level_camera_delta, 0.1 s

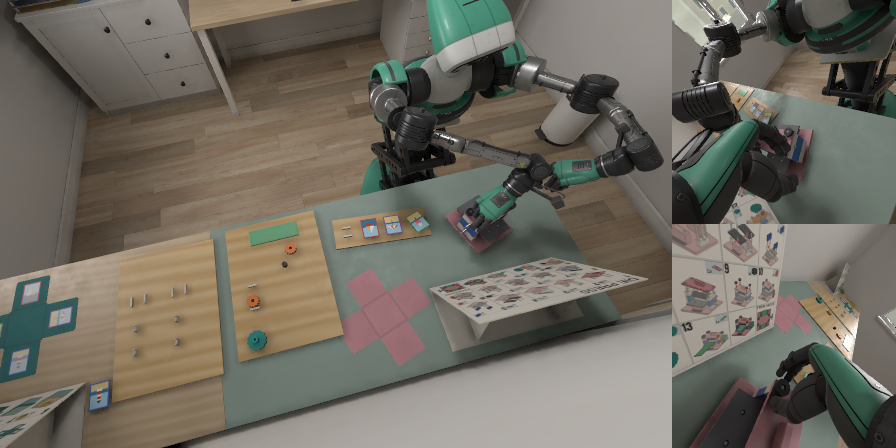R 420 900 424, 0 100 0, -83 0 -56, 28, tips 15 25 124, 24 68 126, 6 68 125, -10 41 60, -21 39 55. L 603 824 513, 0 100 1, 97 0 -26, 34, tips 15 -22 124, 23 -71 126, 7 -71 125, -10 -40 66, -22 -39 59. Base. Camera 1021, -3 90 43, 100 4 0

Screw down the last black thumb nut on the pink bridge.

R499499501501445499501t500500500i500500500m500500500r500500504l500500504 L499500500500500500500t500500500i500500500m499499500l500500500 B500500500
